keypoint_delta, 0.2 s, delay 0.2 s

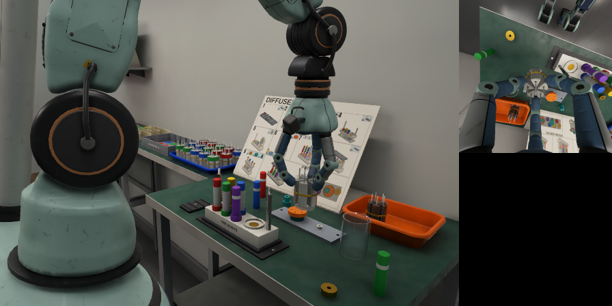R 143 196 567, 1 100 1, -47 0 88, 38, tips 0 -26 146, 24 14 146, -24 13 146. Base. Camera 360, 0 25 97, 100 0 0

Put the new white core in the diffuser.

R427457553491500512506500486t500509497i486492495m514492495
